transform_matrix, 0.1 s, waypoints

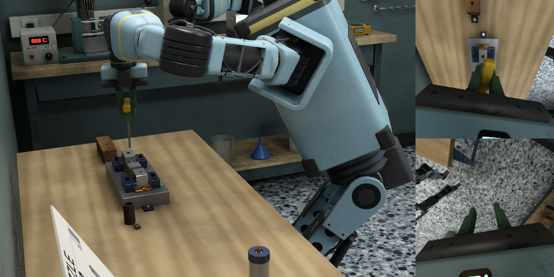R 441 -257 165, 0 -1 -100, 91 -42 0, 39. L 448 310 175, 0 0 -100, -95 -31 0, 18. Base. Camera -73 1671 587, 21 -92 -32, -98 -21 -4
right matrix: 0.422 0.906 0.001 0.441 0.906 -0.422 -0.006 -0.257 -0.005 0.003 -1.000 0.165; gripper: 0.039
left matrix: 0.308 -0.951 0.004 0.448 -0.951 -0.308 0.001 0.310 0.000 -0.004 -1.000 0.175; gripper: 0.018
base: 0.000 0.000 0.000

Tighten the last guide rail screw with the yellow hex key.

right matrix: 0.422 0.906 0.000 0.441 0.906 -0.422 -0.006 -0.256 -0.005 0.003 -1.000 0.165
left matrix: 0.706 -0.708 0.003 0.452 -0.708 -0.706 0.003 0.312 0.000 -0.004 -1.000 0.175; gripper: 0.014
